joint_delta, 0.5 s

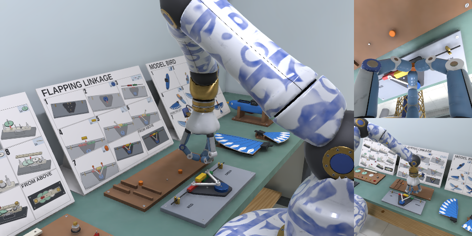R joints -22 50 -54 103 51 54 75, 508 -134 61, 1 0 -100, -64 -77 -1, 8, tips 0 -11 132, 11 6 132, -11 6 132. Torso joints 523. Base. Camera -156 478 485, 74 -59 -32, -62 -79 1

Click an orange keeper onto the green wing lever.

R492496494550517478486492t500501499i498499499m503499498 T499 B500500500
